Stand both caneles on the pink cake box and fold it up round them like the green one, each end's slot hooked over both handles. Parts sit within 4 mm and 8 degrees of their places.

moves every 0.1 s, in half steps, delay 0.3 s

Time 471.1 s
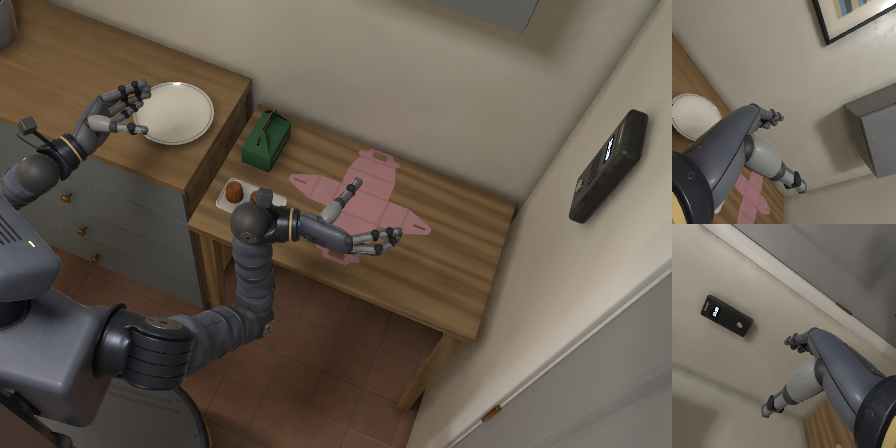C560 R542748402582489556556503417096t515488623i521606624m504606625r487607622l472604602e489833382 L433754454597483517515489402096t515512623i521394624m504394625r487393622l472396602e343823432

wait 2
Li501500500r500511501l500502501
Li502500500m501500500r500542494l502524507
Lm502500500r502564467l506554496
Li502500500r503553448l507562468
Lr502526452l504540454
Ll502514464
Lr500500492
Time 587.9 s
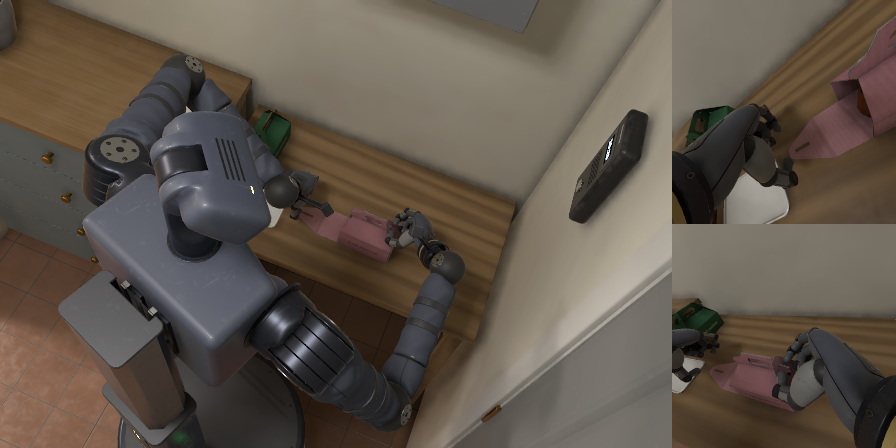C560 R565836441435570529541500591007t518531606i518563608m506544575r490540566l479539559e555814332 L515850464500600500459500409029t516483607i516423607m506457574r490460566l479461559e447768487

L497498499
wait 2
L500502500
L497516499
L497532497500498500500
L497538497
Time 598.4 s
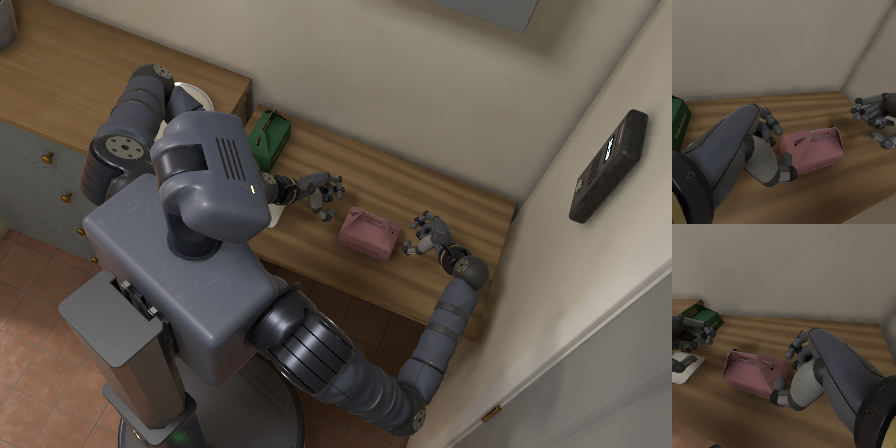C560 R574829434435571527538500593019t517523606i517571607m506544575r490540566l479539559e561810329 L534828450565571474462500407019t517477607i517429608m506457574r490460566l479461560e431775485

R506476489t500497500 L488476496
R504486494i500502500 L492486497
R503494497t500499500 L497494499t500501500
hold
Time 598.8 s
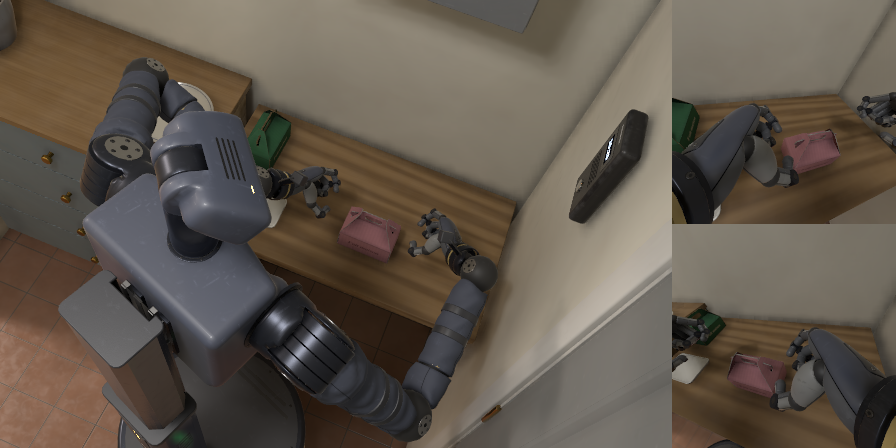C560 R576822431435571527538500593026t516518607i516576607m506544575r490540566l479539559e563808327 L530822449565571474462500407026t516482607i517424608m506457574r490460566l479461560e428772487

R500500500
hold
hold
hold
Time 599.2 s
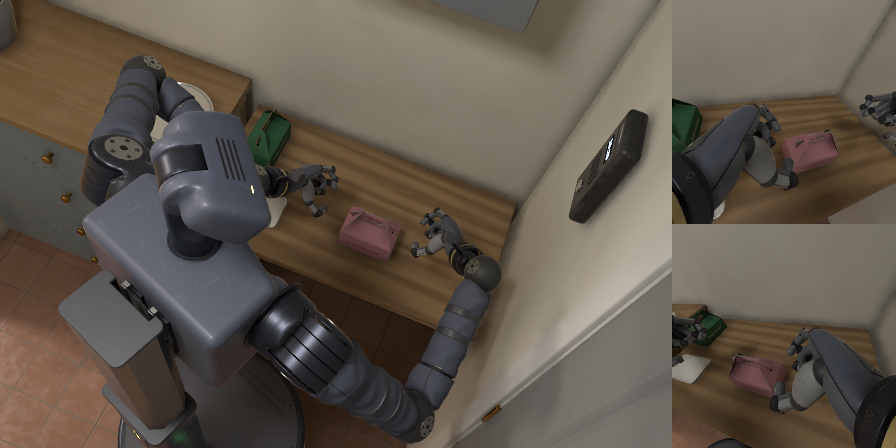C560 R577820430435571527538500593030t516516607i516578608m506544575r490540566l479539559e564807326 L529820449565571474462500407030t516484607i516422607m506457574r490460566l479461560e427772487

hold
hold
hold
hold
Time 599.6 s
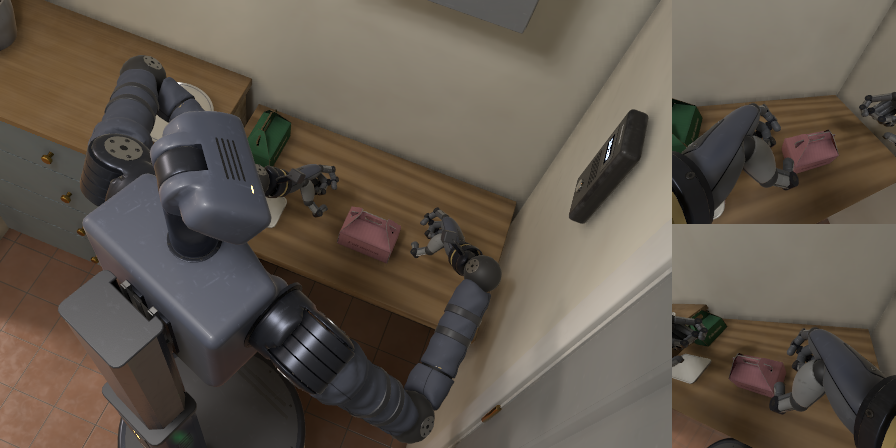C560 R576820430435571526538500593030t516516607i516578607m506544575r490540566l479539559e564807326 L529820449565571474462500407030t516484607i516422607m506457574r490460566l479461560e427772487

hold
hold
hold
hold
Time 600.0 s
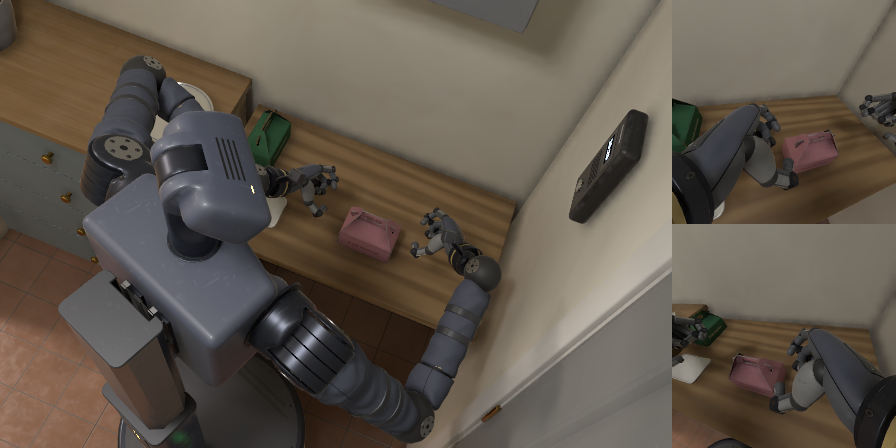C560 R576820430435571526538500593030t516516607i516578607m506544575r490540566l479539559e564807326 L529820449565571474462500407030t516484607i516422607m506457574r490460566l479461560e427772487

done
